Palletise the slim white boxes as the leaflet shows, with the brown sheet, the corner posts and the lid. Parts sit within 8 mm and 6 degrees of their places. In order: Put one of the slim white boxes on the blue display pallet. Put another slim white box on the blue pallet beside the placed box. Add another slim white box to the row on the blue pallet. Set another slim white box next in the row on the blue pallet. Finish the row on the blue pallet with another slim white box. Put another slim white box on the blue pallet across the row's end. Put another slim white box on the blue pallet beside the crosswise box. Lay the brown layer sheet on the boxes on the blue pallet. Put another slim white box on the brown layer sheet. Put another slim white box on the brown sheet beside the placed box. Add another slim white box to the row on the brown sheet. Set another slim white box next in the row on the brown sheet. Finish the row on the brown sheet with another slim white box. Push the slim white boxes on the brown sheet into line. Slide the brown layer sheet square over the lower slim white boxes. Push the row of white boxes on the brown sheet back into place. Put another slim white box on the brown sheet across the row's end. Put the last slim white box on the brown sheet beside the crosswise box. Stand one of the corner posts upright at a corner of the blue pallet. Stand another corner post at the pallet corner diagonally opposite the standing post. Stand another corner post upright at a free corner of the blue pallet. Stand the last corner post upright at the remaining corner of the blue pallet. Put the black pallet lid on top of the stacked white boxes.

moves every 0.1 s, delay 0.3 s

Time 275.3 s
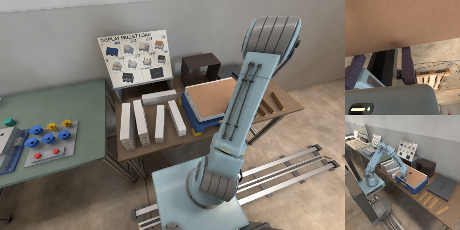C553 R595649371501600501596499530067e559536332

hold
R501496497
R502491494
R500484495500498500500
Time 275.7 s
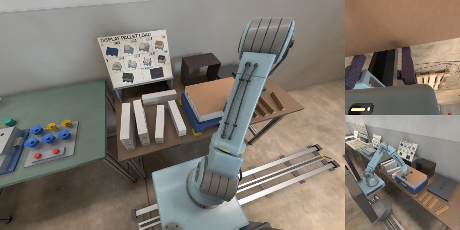C553 R594649375501600501596499530067e558537334

R493479498500495500500
R478482499500487500500
R462488498500478500500
R450495498500471500500
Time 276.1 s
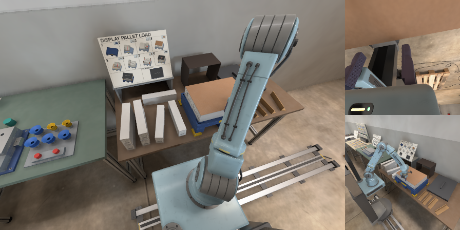C553 R595646373501600501595499530067e557534331

R443499497500466500497
R441502497500465500500
R440502497500465500500
R440502497499465500500e485495493
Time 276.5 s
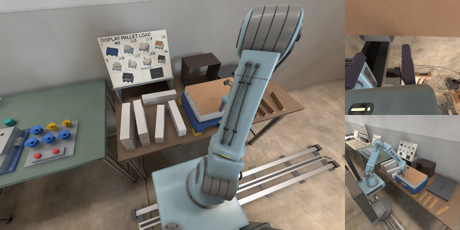C553 R580639372501600501582499557067e550529325

R440502497499464501500
R442502497500465501500
R442502497500466500500
R440502497500465500500
